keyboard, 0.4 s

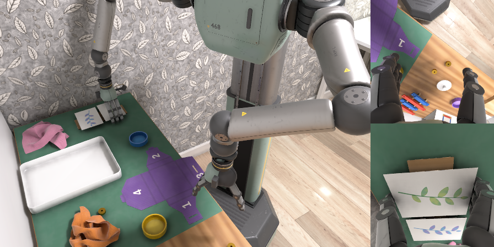R -393 929 1225, 0 100 0, 50 0 -86, 126, tips 0 -86 139, 23 83 141, 0 83 141, -23 83 141. L 90 787 585, -1 100 -1, 87 1 -49, 126, tips 0 76 145, 23 -74 147, 0 -74 147, -23 -74 147. Base. Camera 1705, -1 64 77, 100 2 0

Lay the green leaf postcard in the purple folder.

R> r20
